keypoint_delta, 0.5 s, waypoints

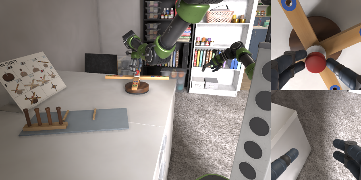R 499 365 1276, -17 71 69, 97 0 24, 59, tips 0 -39 145, 12 37 146, -12 37 146. L 5 366 1274, -1 100 -1, 59 2 81, 33, tips 0 26 144, 12 -24 146, -12 -25 147. Base. Camera 511, 0 37 93, 100 1 0

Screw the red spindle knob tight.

R500500500496500500504501502t500500500i500500500m500500500 L500499500469499498532500507t500488497i500510498m500511497 B500500500
